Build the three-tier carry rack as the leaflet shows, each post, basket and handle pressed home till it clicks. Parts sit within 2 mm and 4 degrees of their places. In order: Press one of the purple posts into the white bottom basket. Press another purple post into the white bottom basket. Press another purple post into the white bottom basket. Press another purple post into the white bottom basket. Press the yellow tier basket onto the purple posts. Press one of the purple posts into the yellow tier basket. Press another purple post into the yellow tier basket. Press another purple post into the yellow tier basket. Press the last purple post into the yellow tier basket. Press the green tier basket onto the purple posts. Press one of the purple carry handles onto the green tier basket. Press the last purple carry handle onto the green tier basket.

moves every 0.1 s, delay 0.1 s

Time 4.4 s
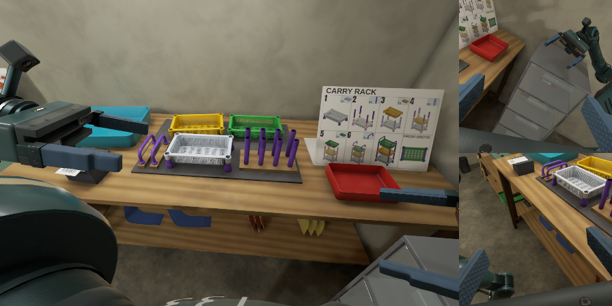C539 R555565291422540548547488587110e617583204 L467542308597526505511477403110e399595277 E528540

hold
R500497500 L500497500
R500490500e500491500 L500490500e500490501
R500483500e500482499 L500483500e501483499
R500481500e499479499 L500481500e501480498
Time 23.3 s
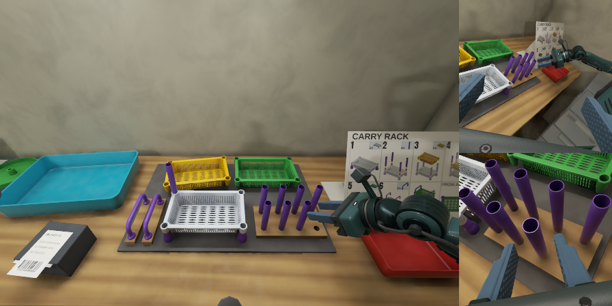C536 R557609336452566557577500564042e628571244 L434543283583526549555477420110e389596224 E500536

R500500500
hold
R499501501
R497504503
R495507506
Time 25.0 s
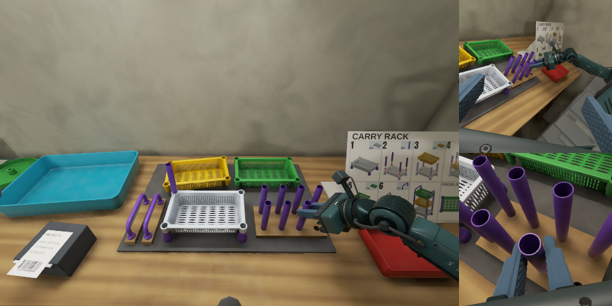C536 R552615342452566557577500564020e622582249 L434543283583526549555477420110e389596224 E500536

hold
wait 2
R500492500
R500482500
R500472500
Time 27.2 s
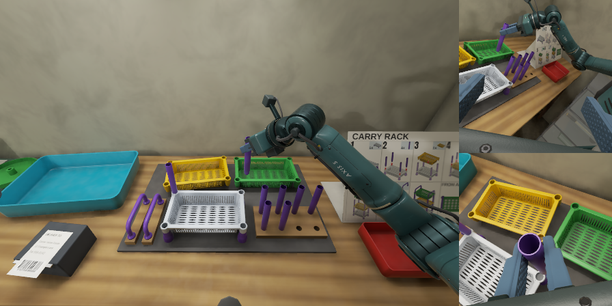C536 R511581371453567557576500564019e586580296 L434543283583526549555477420110e389596224 E500536

R499519501
R501510500
R501504500499500500500
hold
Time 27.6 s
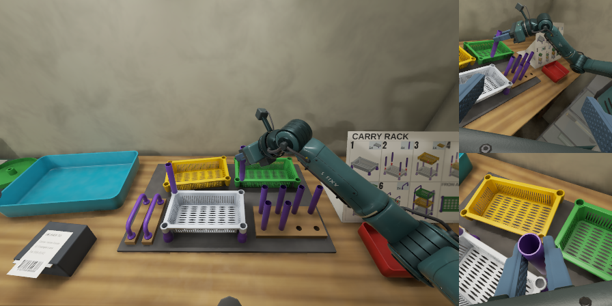C536 R508591374453567557577500564019e585583294 L434543283583526549555477420110e389596224 E500536

hold
R499504493
R498509486501500500500
R499510486
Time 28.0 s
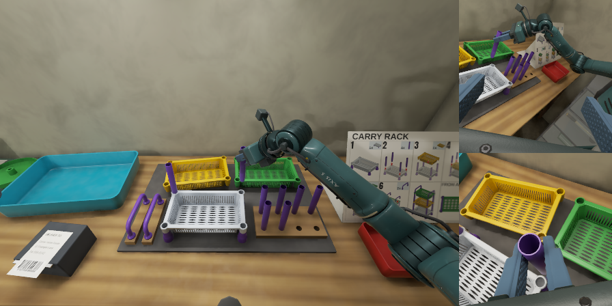C536 R508592372453568556577500564019e585584294 L434543283583526549555477420110e389596224 E500536

R499510489
R499509494
R499509498
R500509500
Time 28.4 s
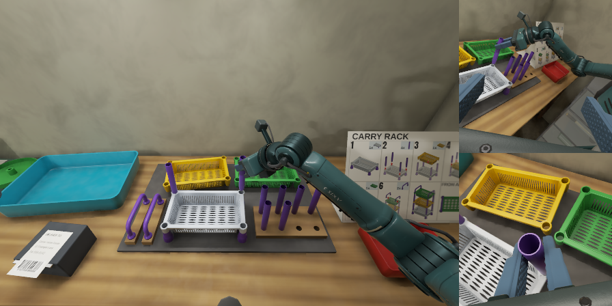C536 R507596368453567557577499564019e587587291 L434543283583526549555477420110e389596224 E500536

R500509500
R500509500
R500508500
R500505500
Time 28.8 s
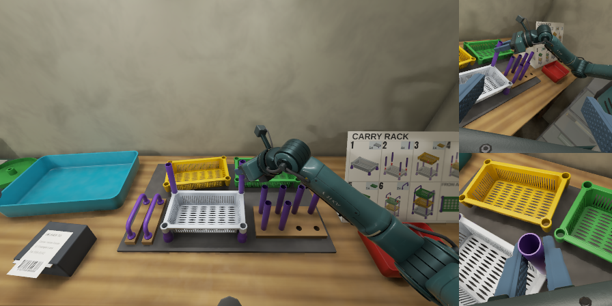C536 R507600368453567557577500564019e587588289 L434543283583526549555477420110e389596224 E500536

hold
hold
R500500500
R500501500
R500504500
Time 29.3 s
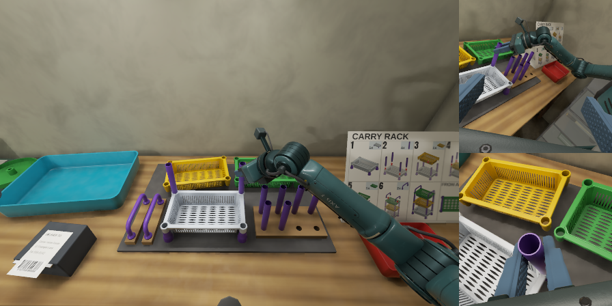C536 R507601368453567557577499564019e587589289 L434543283583526549555477420110e389596224 E500536

R500508500
R500509500499500499500
R501512500
R501514500
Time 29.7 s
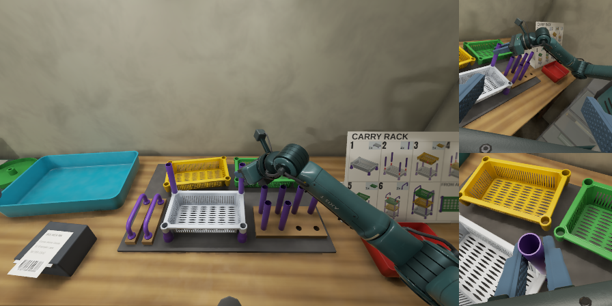C536 R507602368453567558577499564019e587589289 L434543283583526549555477420110e389596224 E500536

R501516500497500498500
hold
hold
R501512500498500498500
R501508500499500499500
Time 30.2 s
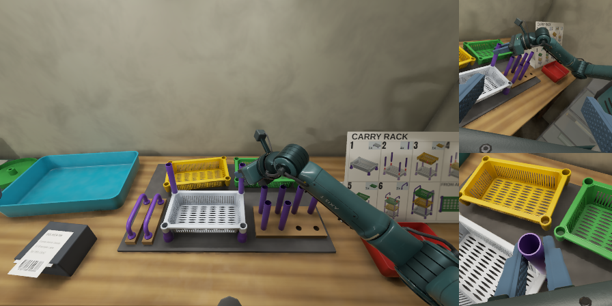C536 R507602368452567557577500564019e587589289 L434543283583526549555477419110e389597224 E500536

R500505500
R500502500499500500523
hold
hold
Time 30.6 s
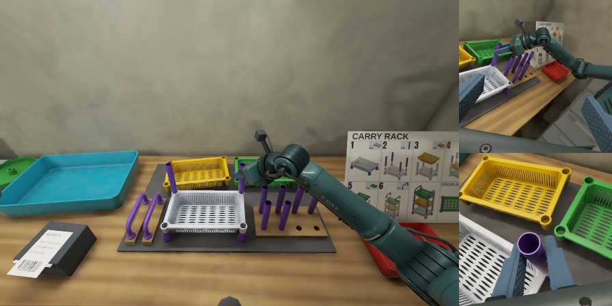C536 R507603368452567557577500564022e587589288 L434543283583526549555477420110e389596224 E500536

R500499500
hold
hold
R500498500
R502492498
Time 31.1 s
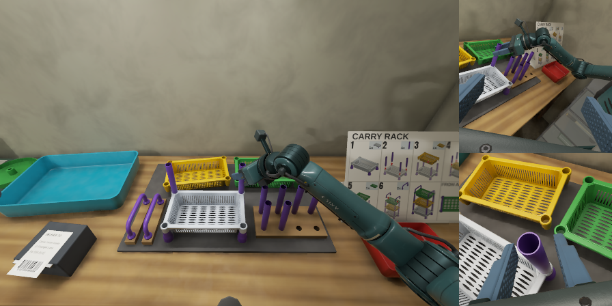C536 R507603368452567557577500564042e587589288 L434543283583526549555477420110e389596224 E500536

R505484495
R508475491
R511471487
R519477481
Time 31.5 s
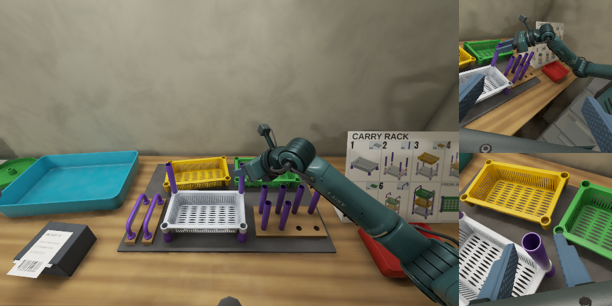C536 R509598366452567557577500564042e589587289 L434543283583526549555477420110e389596224 E500536

R527487475500500500500
R534495470
R538501467
R539505466
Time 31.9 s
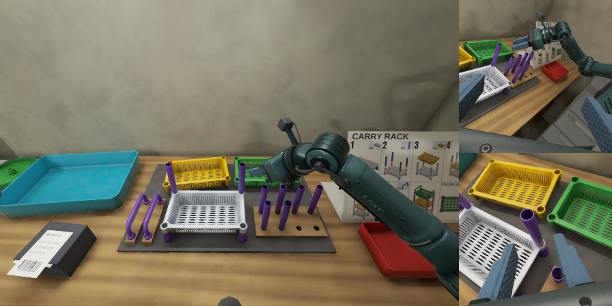C536 R521589355452567557577500564042e601585282 L434543283583526549555477420110e389596224 E500536

R539508466500500501500
R537514468
R533521471
R522531481
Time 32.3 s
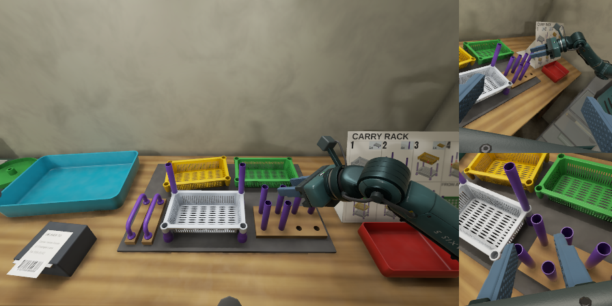C536 R538593340452566558577500564042e619580262 L434543283583526549555477420110e389596224 E500536

R509537492
R500531501
R496520505
R497510504
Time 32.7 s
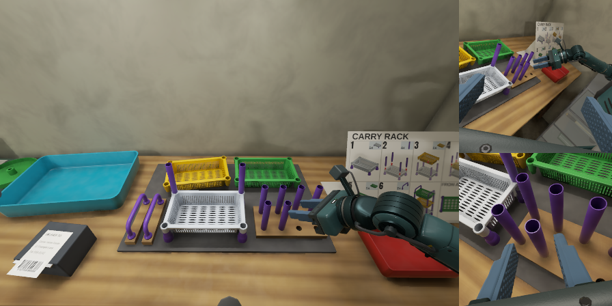C536 R544605335452566557577501564042e624578251 L434543283583526549555477420110e389596224 E500536

hold
hold
R500500500
R499500501
R497503503
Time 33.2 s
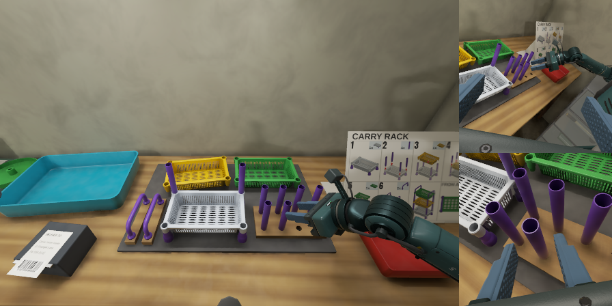C536 R543609336452566557577501564042e622580252 L434543283583526549555477420110e389596224 E500536

R495507506
R493511510501500500500
R491513512
R492511509
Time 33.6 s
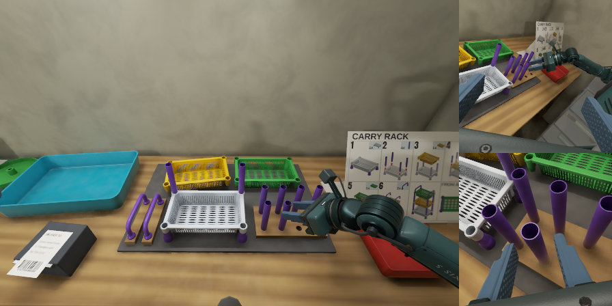C536 R541611338452566558577500564042e619584254 L434543283583526549555477420110e389596224 E500536

R494508506
hold
R499501501
hold
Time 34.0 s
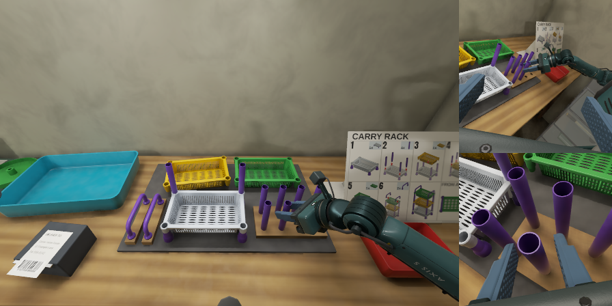C536 R538615342452566558577500564042e616587256 L434543283583526549555477420110e389596224 E500536

R500500500500500500468
hold
hold
hold
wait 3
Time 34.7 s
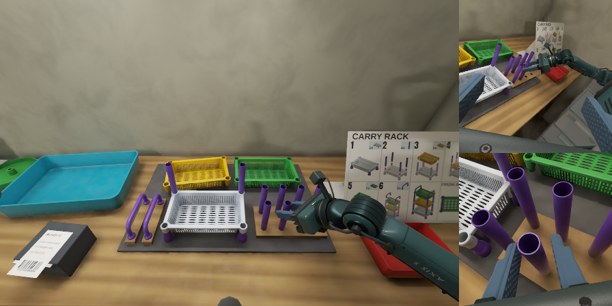C536 R538615342452566558577500564030e616587256 L434543283583526549555477420110e389596224 E500536

hold
hold
hold
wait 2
R500491500
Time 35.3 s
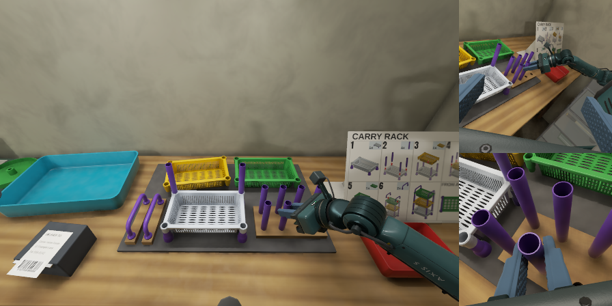C536 R538615342452566558577500564019e616587256 L434543283583526549555477420110e389596224 E500536

R500481500
R500469500
R500459501
R499452501
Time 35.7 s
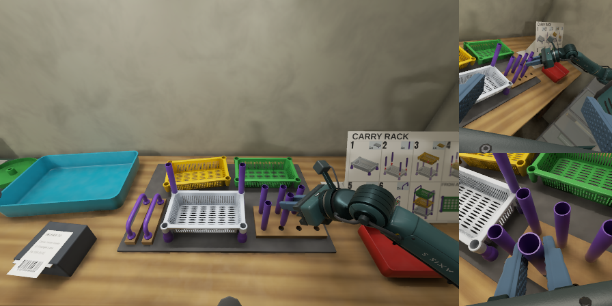C536 R538607342452566558577500564019e617585258 L434543283583526549555477420110e389596224 E500536

R497449500
R490451500500499500500
R480455501500498500500
R467464501500497500500
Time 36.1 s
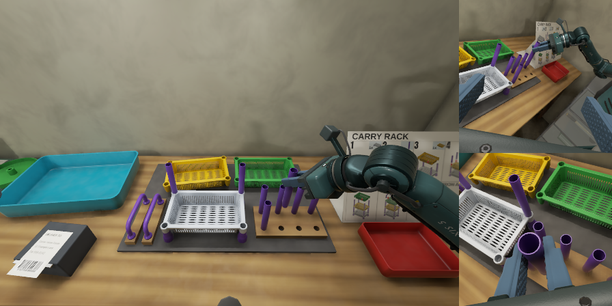C536 R535583342451566558576500565019e616580267 L434543283583526549555477420110e389596224 E500536

R457476500500496500500
R451488500500496500500
R448496500500496500500
R447499500500496500500
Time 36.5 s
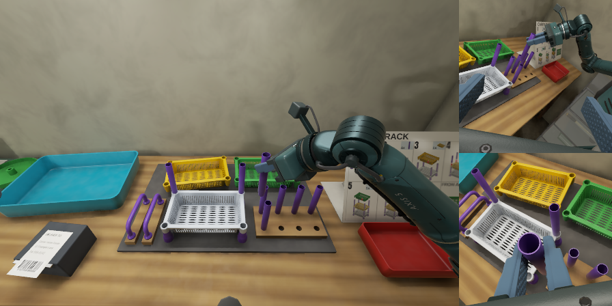C536 R515574342448566554572500569019e603580285 L434543283583526549555477420110e389596224 E500536

R447500499500496500500
R447500499500496501500
R447500500500496501500
R448500500500496500500
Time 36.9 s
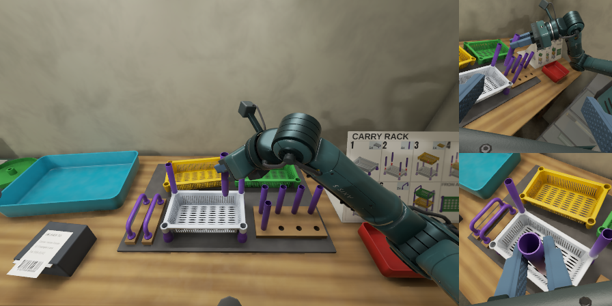C536 R494574342446566551569500573019e584581296 L434543283583526549555477420110e389596224 E500536

R448500500500495500500
R448500499500495501500
R448502499500496501500
R449507500500496500500
